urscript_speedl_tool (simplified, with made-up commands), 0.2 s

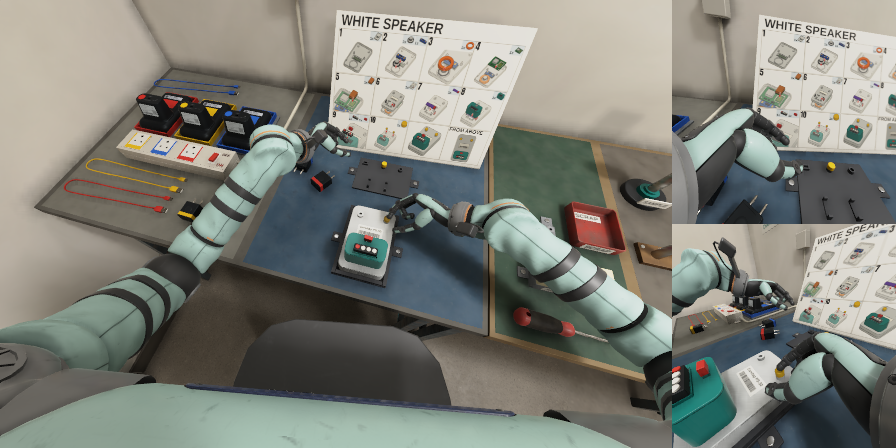R 121 481 260, -77 62 -18, -24 -2 97, 12, tips 13 22 105, 15 55 105, 5 37 62. L 18 443 443, 78 62 8, 9 0 -100, 17, tips 13 -19 105, 13 -60 105, 5 -37 62. Base. Head 4 54. Camera 540, -1 88 47, 100 1 0

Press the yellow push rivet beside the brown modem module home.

right: speedl(in_tool([0.000, 0.000, 0.000, 0.00, 0.00, 0.00]), a=5)
right: rq_move(214)
right: set_thumb([0.000, 0.000, 0.000])
right: set_index([-0.004, 0.004, 0.002])
right: set_middle([0.000, 0.000, 0.000])
left: speedl(in_tool([0.000, 0.000, 0.000, 0.00, 0.00, 0.00]), a=5)
left: rq_move(203)
left: set_thumb([0.000, 0.000, 0.000])
left: set_index([0.000, 0.000, 0.000])
left: set_middle([0.000, 0.000, 0.000])
set_base([0.000, 0.000, 0.00])
set_head([0.00, 0.00])
